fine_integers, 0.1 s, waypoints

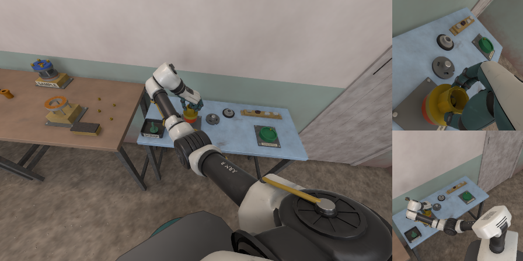R 597 -324 124, 0 0 -100, -37 -93 0, 38, tips 15 20 124, 24 73 126, 6 73 126, -10 43 56, -22 41 51. Base. Head -30 45. Camera 137 -44 656, 49 -35 -80, -49 -87 8
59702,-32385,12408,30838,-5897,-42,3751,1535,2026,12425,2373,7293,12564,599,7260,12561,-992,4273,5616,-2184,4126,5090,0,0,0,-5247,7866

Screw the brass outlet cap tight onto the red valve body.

59740,-32370,12409,31217,-3445,-66,4853,1532,1284,12428,2374,8007,12568,581,7964,12570,-996,4123,5716,-2113,4029,5187,-1,-6,6,-5215,7870
